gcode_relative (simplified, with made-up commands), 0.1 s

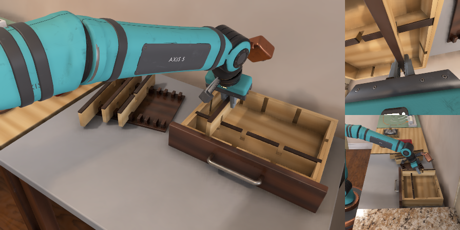R 730 -256 96, 42 -6 -90, 15 99 0, 12. Camera 18 -369 588, 73 29 -62, 40 -92 4

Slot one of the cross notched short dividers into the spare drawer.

G91 G1 X-0.3 Y0.3 Z-4.8 A0.0 B0.0 C0.0 S0.0
